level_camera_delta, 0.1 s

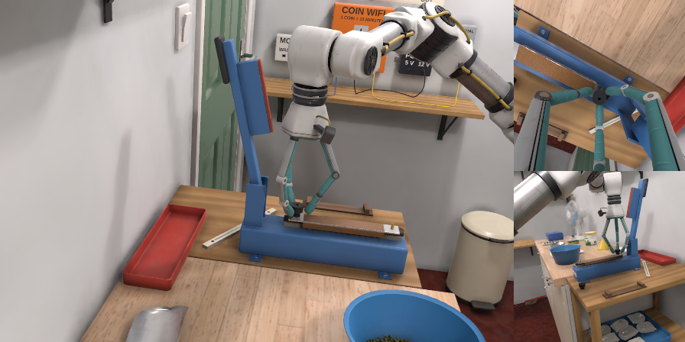R 111 449 911, 1 100 0, -99 1 16, 28, tips 0 -20 199, 18 10 200, -18 11 200. Camera 545, 3 39 92, 100 -8 0

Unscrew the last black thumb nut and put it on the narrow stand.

R500500500501573501493t500505500i495498500m505497500
